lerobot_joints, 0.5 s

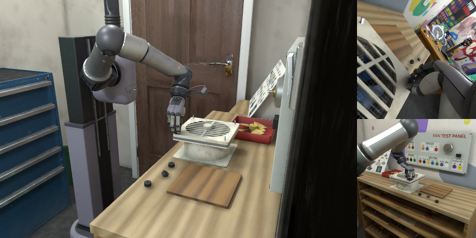R joints 133 37 43 118 -85 -93 151, 427 -190 107, 0 0 -100, 7 -100 0, 16, tips 12 25 104, 20 53 105, 4 53 105, -8 36 47. Torso joints 696. Base. Camera 777 -1035 463, -36 87 -33, 92 38 0
{"j1.pos": 132.6, "j2.pos": 36.6, "j3.pos": 43.4, "j4.pos": 117.9, "j5.pos": -84.9, "j6.pos": -93.4, "j7.pos": 151.4, "grip.pos": 20, "thumb_x.pos": 12.5, "thumb_y.pos": 24.6, "thumb_z.pos": 104.3, "index_x.pos": 19.9, "index_y.pos": 53.3, "index_z.pos": 104.8, "middle_x.pos": 4.5, "middle_y.pos": 52.9, "middle_z.pos": 104.6, "ring_x.pos": -8.1, "ring_y.pos": 35.6, "ring_z.pos": 47.2, "t1.pos": 696.3, "forward.pos": 0.0, "left.pos": 0.0, "turn_left.pos": 0.0}

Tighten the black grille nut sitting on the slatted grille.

{"j1.pos": 145.4, "j2.pos": 60.2, "j3.pos": 33.9, "j4.pos": 136.8, "j5.pos": -115.2, "j6.pos": -70.0, "j7.pos": 97.3, "grip.pos": 32, "thumb_x.pos": 11.8, "thumb_y.pos": 19.9, "thumb_z.pos": 104.4, "index_x.pos": 19.9, "index_y.pos": 57.3, "index_z.pos": 104.8, "middle_x.pos": 4.4, "middle_y.pos": 57.1, "middle_z.pos": 104.6, "ring_x.pos": -8.1, "ring_y.pos": 35.2, "ring_z.pos": 47.5, "t1.pos": 694.9, "forward.pos": 0.1, "left.pos": 0.2, "turn_left.pos": 0.0}
